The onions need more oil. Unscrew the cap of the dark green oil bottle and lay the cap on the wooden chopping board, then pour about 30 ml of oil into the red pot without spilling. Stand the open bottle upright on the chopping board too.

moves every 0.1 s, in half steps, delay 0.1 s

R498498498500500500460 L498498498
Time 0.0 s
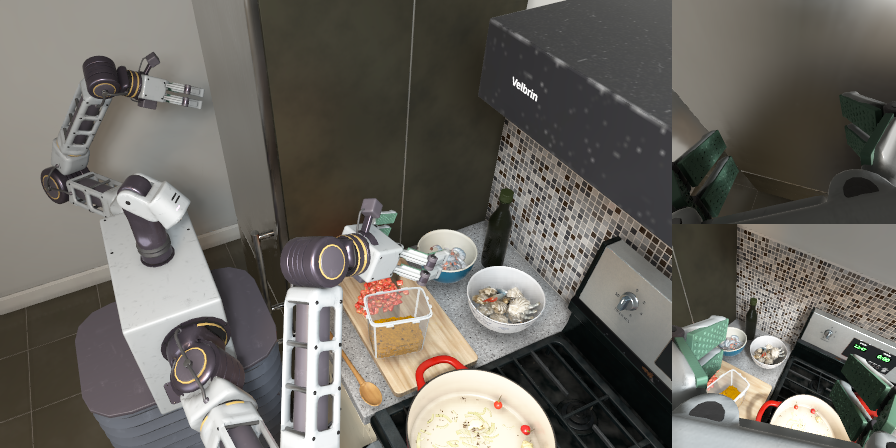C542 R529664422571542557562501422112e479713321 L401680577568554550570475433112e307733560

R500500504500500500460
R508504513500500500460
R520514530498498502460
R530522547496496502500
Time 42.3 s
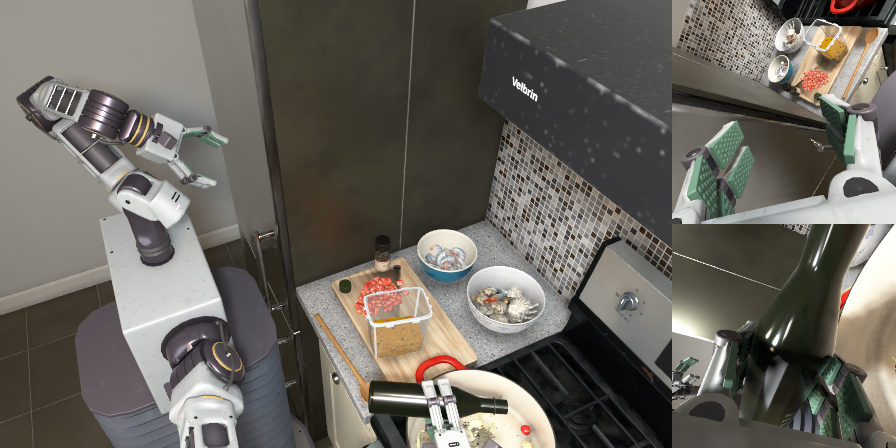C542 R541741394488506599505600495060e457701314 L431671491573565518477549416083e323667550

hold
hold
hold
hold
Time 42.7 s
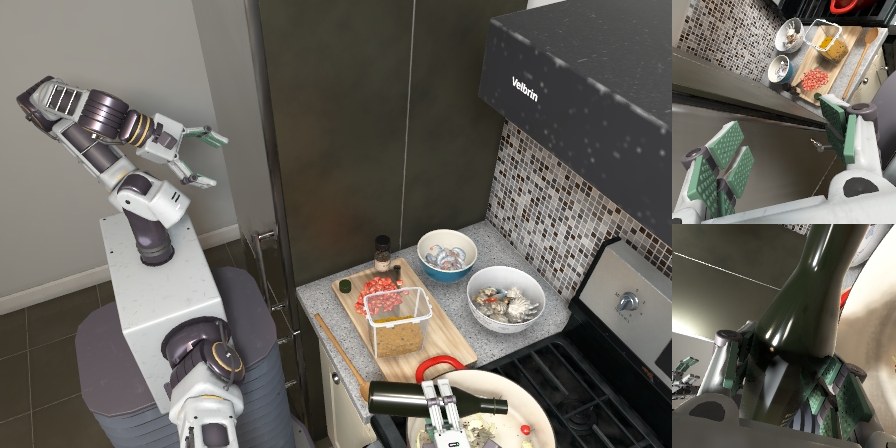C542 R541741394488506599505600495060e457701314 L431671491573565518477549416083e323667550

R496490500500500504500
R496486500501500508500
hold
hold
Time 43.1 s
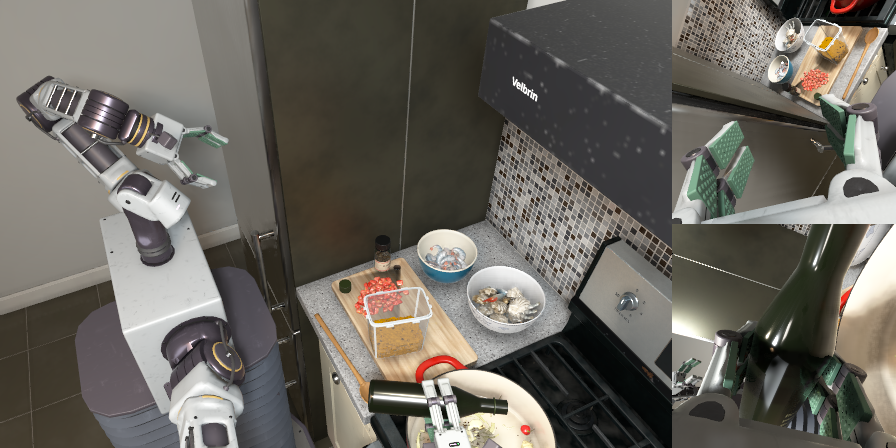C542 R541741394488505599502600495060e457700314 L431671491573566518477549416083e323667550

R496494502500500502500
hold
hold
hold
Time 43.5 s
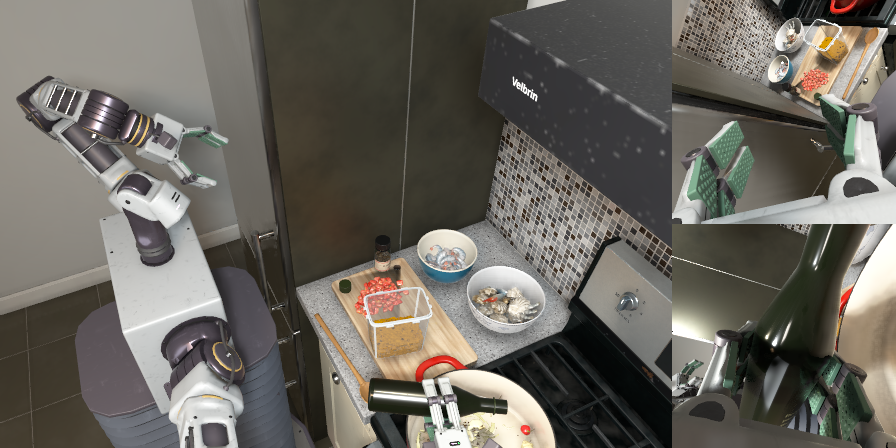C542 R541740394488505599501600495060e457700314 L431671491573565518477549416083e323667550

hold
hold
hold
hold
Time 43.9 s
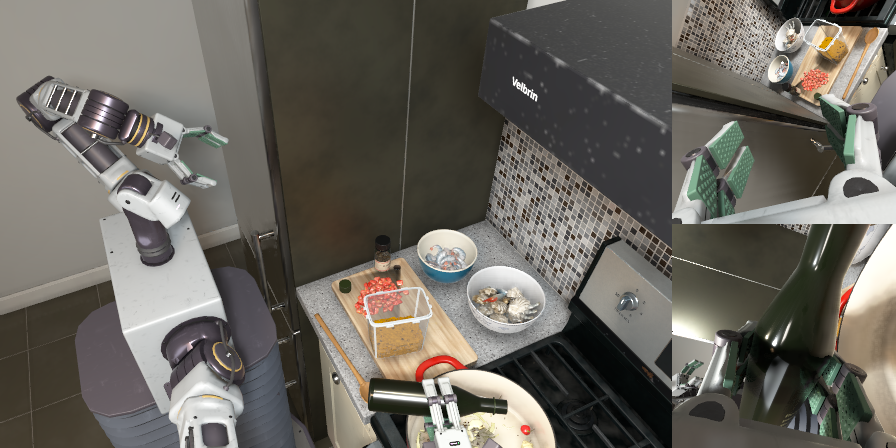C542 R541740394488505599501600495060e457700314 L431671491573565518477549416083e323667550

R498492500500500502500
R498490500500500504500
hold
hold
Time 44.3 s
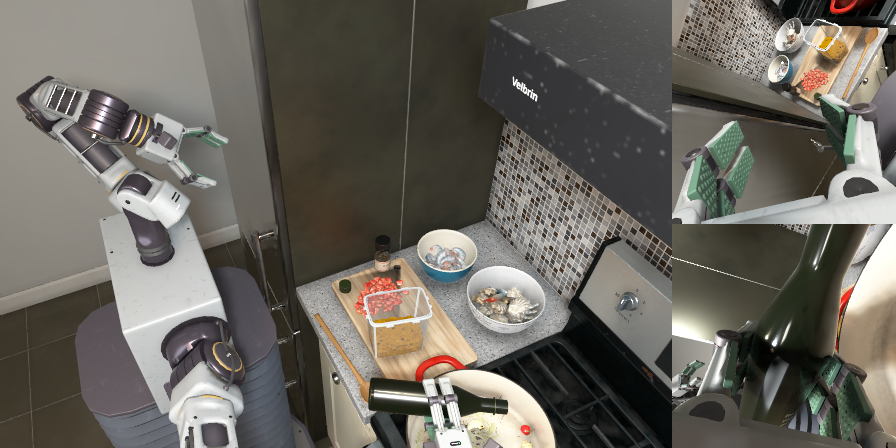C542 R541740394488504599500600495060e457700314 L431671491573565518477549416083e323667550

hold
hold
hold
hold
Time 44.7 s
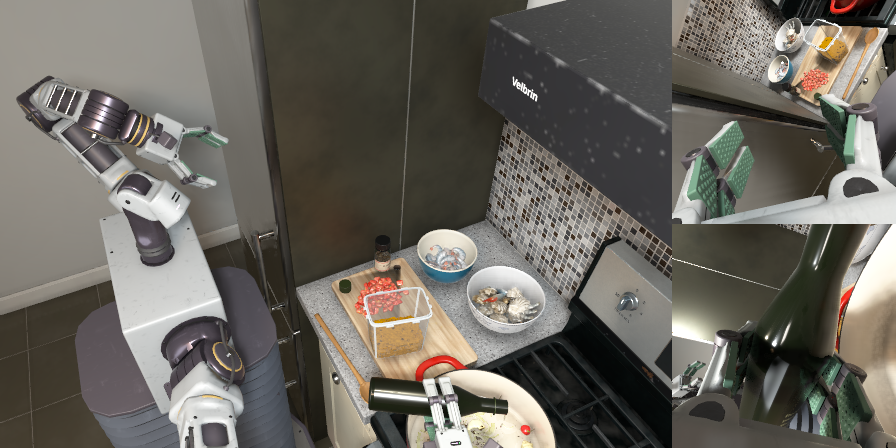C542 R541740394488504599499600496060e457700314 L431671491573565518477549416083e323667550

hold
hold
R496492502500500502500
R496490502500500504500
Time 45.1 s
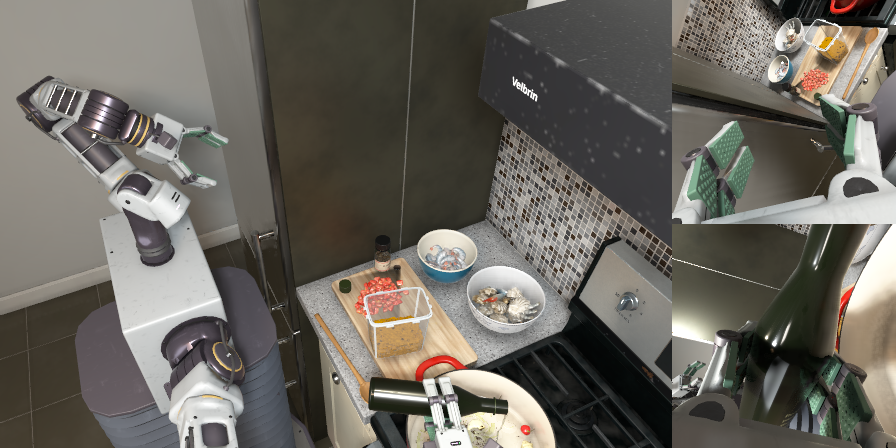C542 R541740394488504599499600496060e457700314 L431671491573565518477549416083e323667550

R496492500
R496494500
hold
hold
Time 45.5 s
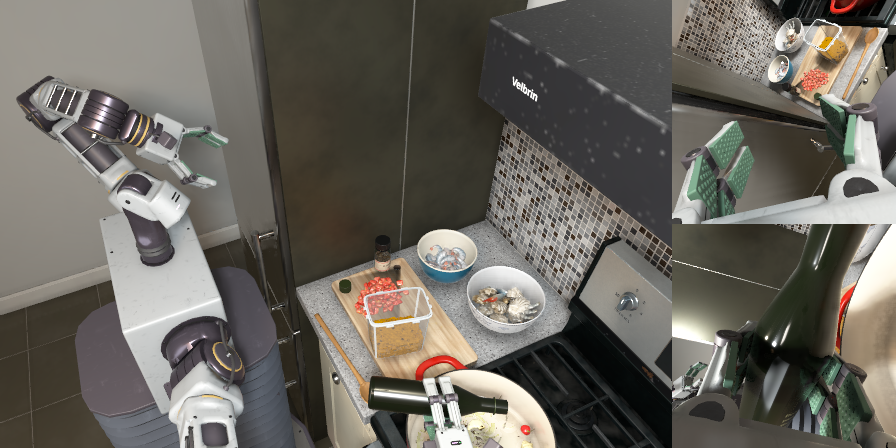C542 R541739394488504599498600496060e457700314 L431671491573565518477549416083e323667550

hold
hold
hold
hold
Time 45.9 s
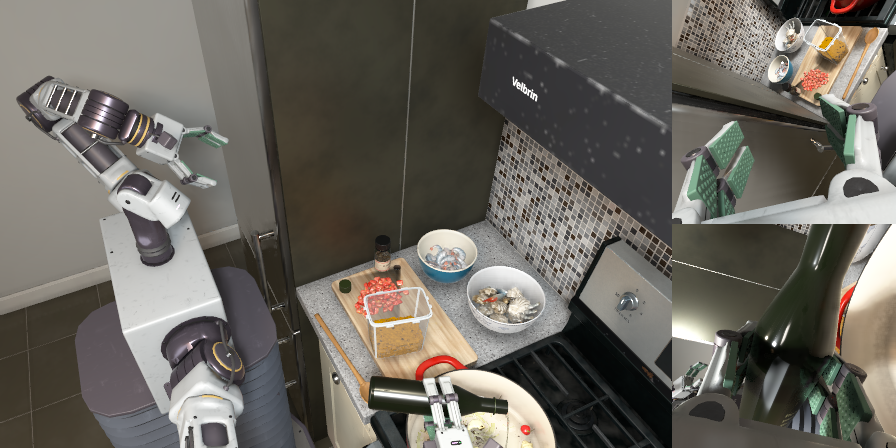C542 R541739394488504599498600496060e457700314 L431671491573565518477549416083e323667550

hold
hold
hold
hold
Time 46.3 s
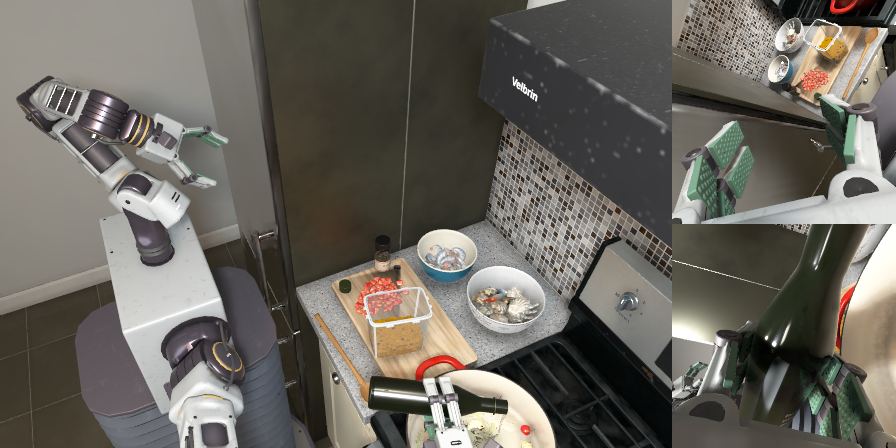C542 R541739394488504599498600496060e457700314 L431671491573565518477549416083e323667550

hold
hold
hold
hold
